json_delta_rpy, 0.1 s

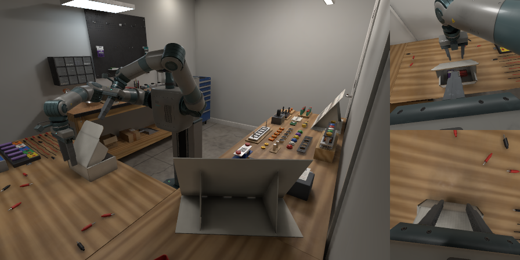R 766 -16 88, -1 0 -100, -1 -100 0, 71. L 580 -3 260, 65 -1 -76, -1 -100 0, 0. Base. Camera 1106 978 569, -75 -55 -36, -58 81 -1

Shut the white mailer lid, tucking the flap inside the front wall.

{"right": {"position": {"x": 0.1, "y": -0.3, "z": -0.1}}, "left": {"position": {"x": 0.1, "y": -0.5, "z": 0.0}}}
